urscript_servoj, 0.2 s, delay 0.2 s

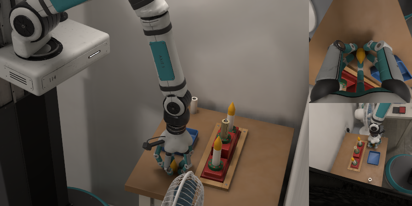R joints -16 50 113 0 17 -84, 495 122 20, 0 0 -100, -17 98 0, 37, tips 0 -27 146, 25 -9 146, 16 22 146, -16 22 146, -26 -8 146. Torso joints 766. Camera 1155 -908 1125, -48 66 -58, 80 59 2
servoj([-0.2737, 0.8780, 1.9708, -0.0070, 0.2910, -1.4653])
rq_move(195)
set_thumb([0.000, -0.027, 0.146])
set_index([0.025, -0.009, 0.146])
set_middle([0.016, 0.022, 0.146])
set_ring([-0.016, 0.022, 0.146])
set_little([-0.026, -0.008, 0.146])
set_torso([0.766])

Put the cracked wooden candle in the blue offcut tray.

servoj([-0.2746, 0.8364, 1.9902, -0.0066, 0.3132, -1.4649])
rq_move(194)
set_index([0.026, -0.009, 0.146])
set_middle([0.016, 0.021, 0.146])
set_ring([-0.015, 0.021, 0.146])
set_little([-0.026, -0.009, 0.146])
